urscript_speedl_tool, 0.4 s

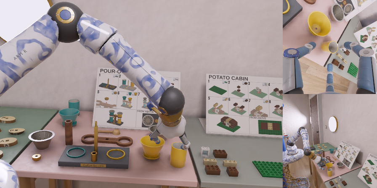R 126 398 789, 16 74 66, 95 -30 12, 84, tips 0 -50 147, 43 25 147, -43 25 147. Base. Camera 537, 2 30 95, 100 -5 0

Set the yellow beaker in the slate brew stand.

speedl(in_tool([-0.050, 0.035, 0.060, 0.01, -0.06, -0.05]), a=5)
rq_move(104)
set_thumb([0.000, 0.000, 0.000])
set_index([0.000, 0.000, 0.000])
set_middle([0.000, 0.000, 0.000])
set_base([0.000, 0.000, 0.000])
